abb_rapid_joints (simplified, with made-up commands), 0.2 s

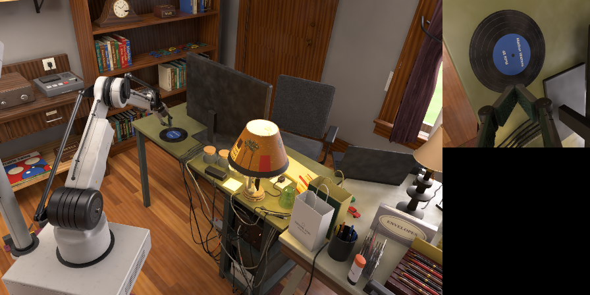R joints -5 59 122 -19 71 -45, 949 -1 101, 35 -27 -89, 72 -54 45, 0. Torso joints 266. Base. Camera -657 -569 1096, 82 13 -56, 19 -98 5
MoveAbsJ [-4.6,58.8,121.9,-18.6,70.6,-45.3], v10, fine, tool0;
g_MoveTo 0.0;
Set_torso [265.6];
Set_base [0.0,0.0,0.0];

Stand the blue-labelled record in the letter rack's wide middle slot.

MoveAbsJ [-4.4,66.7,120.0,-20.1,67.5,-46.9], v300, fine, tool0;
Set_base [0.0,-0.1,0.0];
